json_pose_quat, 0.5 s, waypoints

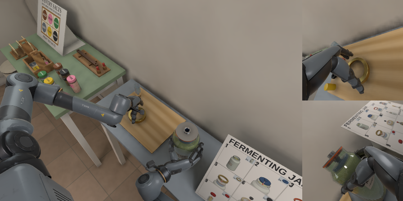R 544 62 909, 80 59 -9, 59 -80 1, 96, tips 17 -14 121, 29 110 122, 6 106 125, -18 105 121. L 516 374 826, -1 0 -100, -79 -61 1, 96, tips 17 13 121, 29 -106 124, 6 -107 124, -13 -40 67. Base. Camera 244 -160 1630, 36 52 -77, 78 -62 -6
{"right": {"position": [0.544, 0.062, 0.909], "rotation": [0.209, -0.699, -0.233, -0.643], "gripper": 0.096, "thumb": [0.017, -0.014, 0.121], "index": [0.029, 0.110, 0.122], "middle": [0.006, 0.106, 0.125], "ring": [-0.018, 0.105, 0.121]}, "left": {"position": [0.516, 0.374, 0.826], "rotation": [0.002, 0.898, -0.440, -0.003], "gripper": 0.096, "thumb": [0.017, 0.013, 0.121], "index": [0.029, -0.106, 0.124], "middle": [0.006, -0.107, 0.124], "ring": [-0.013, -0.040, 0.067]}, "base": [0.000, 0.000, 0.000]}

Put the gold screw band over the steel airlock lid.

{"right": {"position": [0.544, 0.063, 0.908], "rotation": [0.210, -0.701, -0.233, -0.641], "gripper": 0.090, "thumb": [0.018, 0.018, 0.124], "index": [0.032, 0.085, 0.128], "middle": [0.007, 0.090, 0.126], "ring": [-0.025, 0.097, 0.123]}, "left": {"position": [0.515, 0.373, 0.804], "rotation": [-0.002, 0.898, -0.439, -0.004], "thumb": [0.017, 0.013, 0.123], "index": [0.029, -0.105, 0.124], "middle": [0.006, -0.107, 0.125]}}
